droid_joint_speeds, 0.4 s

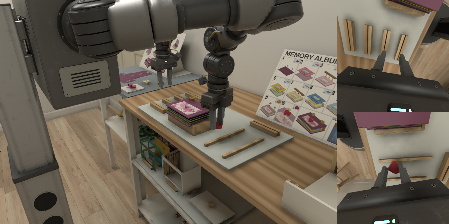R joints 97 28 -119 115 -64 -5 -104, 449 -202 88, 0 1 -100, 99 16 0, 31. L joints 99 24 -112 111 -70 1 86, 478 171 133, 0 0 -100, -100 -1 0, 36. Torso joints 786. Base. Camera -115 -812 512, 47 78 -41, 84 -54 -5

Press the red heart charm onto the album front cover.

[0.15, -0.58, 0.22, -0.10, -0.11, 0.26, 0.76, 1.00, 0.01, -0.01, 0.01, 0.01, -0.01, 0.01, 0.01, 0.67, -0.006, 0.000, 0.000, 0.000]
